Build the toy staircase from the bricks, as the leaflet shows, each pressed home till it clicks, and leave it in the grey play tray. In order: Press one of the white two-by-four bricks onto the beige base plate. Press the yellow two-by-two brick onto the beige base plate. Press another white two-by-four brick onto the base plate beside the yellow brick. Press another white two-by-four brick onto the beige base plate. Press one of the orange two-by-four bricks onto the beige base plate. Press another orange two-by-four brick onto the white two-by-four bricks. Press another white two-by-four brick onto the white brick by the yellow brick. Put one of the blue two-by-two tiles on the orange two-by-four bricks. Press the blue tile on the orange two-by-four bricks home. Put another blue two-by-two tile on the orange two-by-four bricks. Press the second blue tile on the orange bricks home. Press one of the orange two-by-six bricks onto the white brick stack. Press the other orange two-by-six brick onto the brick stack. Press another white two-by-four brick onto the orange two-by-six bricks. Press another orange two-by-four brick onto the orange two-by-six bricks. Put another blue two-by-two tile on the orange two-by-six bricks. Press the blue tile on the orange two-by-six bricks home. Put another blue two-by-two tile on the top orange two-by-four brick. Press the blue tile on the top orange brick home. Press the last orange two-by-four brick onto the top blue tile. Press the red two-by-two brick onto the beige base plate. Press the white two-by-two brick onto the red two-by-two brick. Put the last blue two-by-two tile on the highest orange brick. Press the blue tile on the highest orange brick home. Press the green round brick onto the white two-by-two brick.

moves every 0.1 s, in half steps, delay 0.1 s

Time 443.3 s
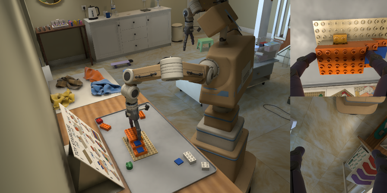C530 R568635664500600500444500417126t500426646i500574647e623568673 L472684485500600500539500408096t500561646i500448646e521594469

L504462500t500501500i500492500
L502468500t500497500
L502480502t500497500
hold
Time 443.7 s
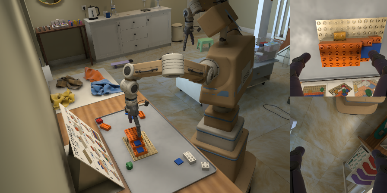C530 R568635664500600500444500417126t500426646i500574647e623568673 L472677485500600500539500408112t500565646i500437647e523590470

hold
L504498500
B501500499
B505498499
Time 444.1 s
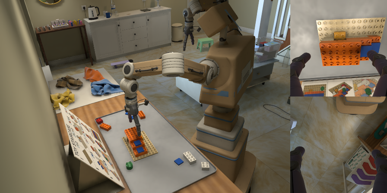C530 R568635664500600500444500417126t500426646i500574647e622568673 L472677485500600500539500408110t500564646i500437647e523590470

B514494499
B523490499
B531487498
B538484498
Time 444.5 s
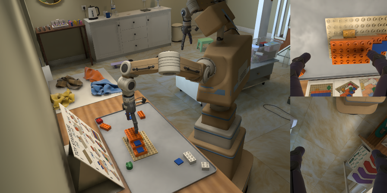C530 R564635671500600500444500417126t500426646i500574647e619568678 L468677492500600500539500408110t500564646i500437647e519590476

L502496500 B541482498
B543481497
B541483497
B538484498
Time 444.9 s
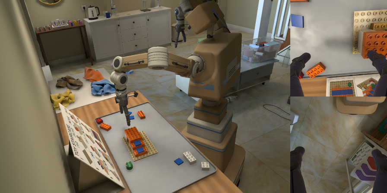C530 R555635688500600500443500418126t500426646i500574647e610568694 L457677510500600500538500407110t500564646i500437647e508590492

B530487498
B522490499
B512495499
hold
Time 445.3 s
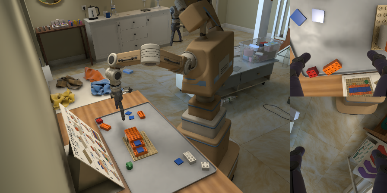C530 R548635699500600500443500418126t500426646i500574647e603567706 L450677521500600500537500407110t500564646i500437647e500590504

hold
hold
hold
hold
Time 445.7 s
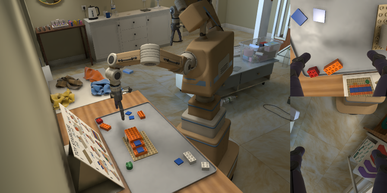C530 R548635698500600500443500418126t500426646i500574647e603567707 L449677521500600500537500407110t500564646i500437647e499590505

hold
hold
L511496483t500496500i500505500
L519496462
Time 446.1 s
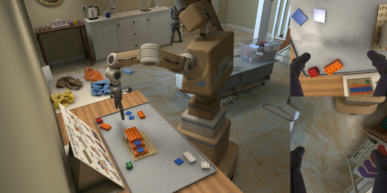C530 R548635699500600500443500418126t500426646i500574647e603568707 L449677521500600500537500407110t500564646i500437647e499590505

L533498433t500496500i500505500
L547498410t500497500i500505500
L558496397500498500500
L565496392t500498500
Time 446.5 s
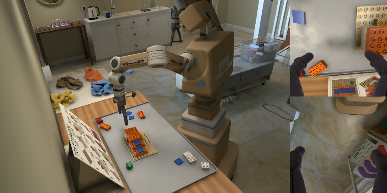C530 R548635699500600500443500418126t500426646i500574647e603568707 L457677505500600501537501407099t500558646i500443647e507591499

L572496398t500501500i500502500
L578496401t500496501i500509501
L584496405t500498500i500501500
L589498408498498500500t500498500i500499500
